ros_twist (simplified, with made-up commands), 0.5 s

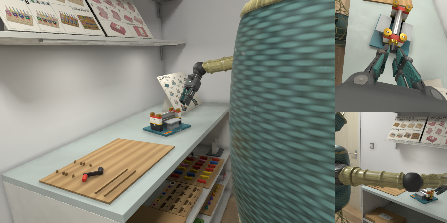R 849 -409 131, -5 67 -74, 100 8 0, 19. Base. Camera -102 480 395, 76 -60 -24, -63 -77 -7

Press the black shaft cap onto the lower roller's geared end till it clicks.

twist: {linear: {x: 0.011, y: 0.021, z: -0.117}, angular: {x: 0.08, y: 0.01, z: 0.00}}
gripper: {position: 0.000}
cmd_vel: {linear: {x: 0.000, y: 0.000}, angular: {z: 0.000}}
